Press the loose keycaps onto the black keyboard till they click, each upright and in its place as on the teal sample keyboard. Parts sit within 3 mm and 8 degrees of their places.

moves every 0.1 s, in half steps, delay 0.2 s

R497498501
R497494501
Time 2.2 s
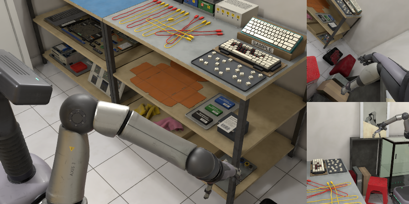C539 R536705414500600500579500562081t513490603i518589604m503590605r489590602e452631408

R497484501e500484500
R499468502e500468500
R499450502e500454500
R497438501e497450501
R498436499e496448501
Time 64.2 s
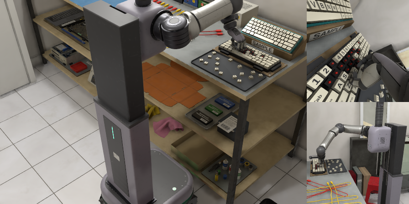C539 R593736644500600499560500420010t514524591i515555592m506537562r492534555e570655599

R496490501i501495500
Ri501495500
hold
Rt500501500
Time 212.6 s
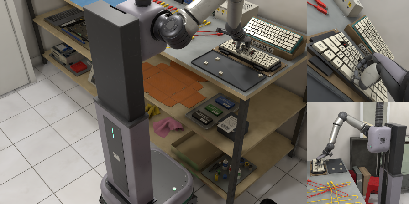C539 R597736641500600500579500562004t514527590i515551591m506537561r492534554e566629589

R401480468500578500500i500501500e422456557
R371490456498602499500
R354498445498618499500
R351498442498620499500
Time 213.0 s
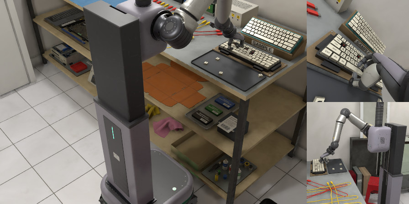C539 R585732637499600501594500534011t514523590i514556591m506536562r492534556e558622593

R364500447498608499500
R386500457497590501500e476512530
R419504471497562501500e493514519
R450506484497540501500
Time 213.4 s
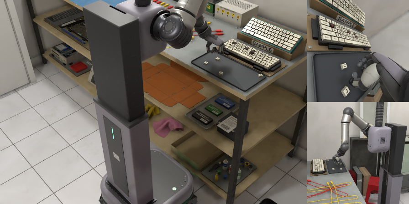C539 R561731627501600501594500466011t514523590i514556591m506536562r492534556e545620603

R477508494
hold
hold
hold
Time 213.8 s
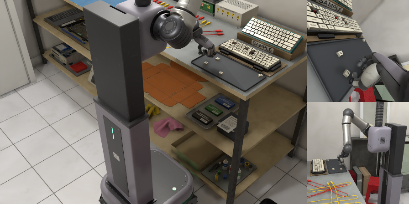C539 R552732624500600500584500445011t514523590i514556591m506536562r492534556e544622606

R497522501502502501500e489514517
R497544501e465524538
R497550503e454528545
R497534503e462520533
R497516501e481510517
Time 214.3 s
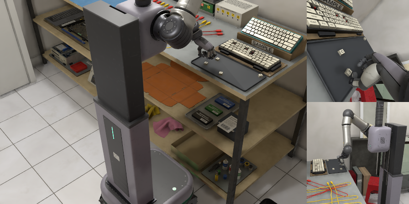C539 R552736624500600500583500444011t514523590i514556591m506536562r492534556e542624609

hold
hold
hold
hold
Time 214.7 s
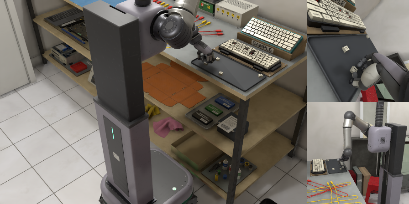C539 R552740625500600500583500444011t514523590i514556591m506536562r492534556e537627614

R498502499
R500508500e500508500
R500512500e500514500
R500510500
hold
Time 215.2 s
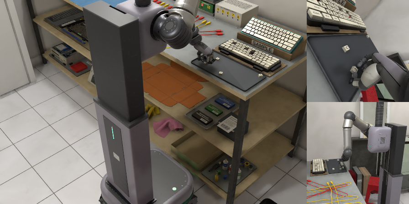C539 R552741625500600500583500444011t514523590i514556591m506536562r492534556e537627614

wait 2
Rt500505500i500496500
R498500499498500499500
Ri500495500
hold
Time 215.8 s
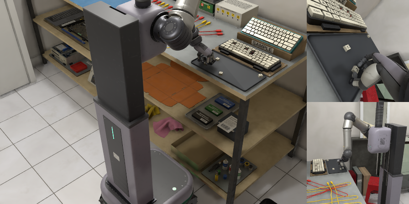C539 R552742625500600500583500444010t514524590i514556591m506536562r492534556e537629614

Rt500497500i500499500
Rt500499499i500498499m500500499r500500499
Rt501502498i501496498m500500497r500500497
R500498500t501506498i501494497
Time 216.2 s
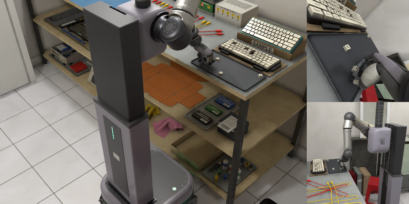C539 R552742625500600500583500444005t514527590i515552592m506536562r492534556e537629614

R500494500m500500497
R500488500i501494498m500500497r500500498
R498476499r500500498e513484481
R502464501t500506498m500500497r500500498e518474473
